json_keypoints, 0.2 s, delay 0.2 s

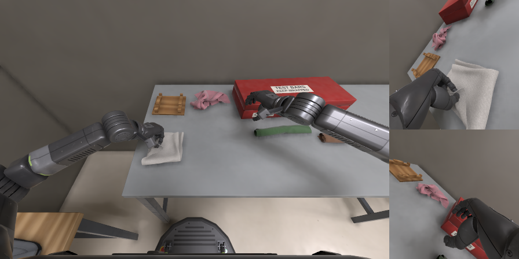R 532 -239 982, 32 9 -94, 91 23 34, 60, tips 15 9 124, 21 84 125, 4 84 125, -13 85 122, -28 87 110. L 427 155 883, -5 3 -100, -85 53 5, 0, tips 16 -42 122, 17 -53 123, 7 -45 63, -10 -43 56, -22 -42 51. Base. Head 0 49. Camera 83 0 1397, 64 0 -77, 0 -100 0
{"right": {"points": [493.2, -250.6, 1094.8, 495.7, -248.7, 968.3, 568.7, -230.0, 995.4], "thumb": [15.0, 9.2, 124.0], "index": [21.1, 84.3, 125.3], "middle": [4.1, 84.3, 125.1], "ring": [-12.6, 84.9, 121.5], "little": [-27.8, 87.0, 109.6]}, "left": {"points": [432.4, 152.3, 1002.8, 418.5, 160.7, 883.5, 435.4, 150.1, 882.4], "thumb": [15.9, -41.6, 122.3], "index": [17.2, -53.2, 123.2], "middle": [6.5, -44.9, 62.7], "ring": [-10.1, -42.9, 55.8], "little": [-21.9, -41.8, 50.8]}, "base": [0.0, 0.0, 0.000], "head": [0.000, 0.849]}

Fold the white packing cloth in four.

{"right": {"points": [493.4, -250.8, 1094.6, 495.9, -248.8, 968.2, 568.8, -230.2, 995.2], "index": [21.0, 83.9, 125.3], "middle": [4.2, 84.8, 125.1], "ring": [-12.5, 85.3, 121.5]}, "left": {"points": [432.0, 153.3, 1007.7, 420.0, 162.6, 888.3, 436.3, 151.1, 887.4], "thumb": [16.9, -52.0, 118.2], "index": [18.7, -44.2, 119.6], "middle": [6.5, -44.5, 63.2], "ring": [-10.2, -43.7, 55.4], "little": [-21.4, -41.5, 51.0]}, "base": [0.2, 0.0, 0.000]}
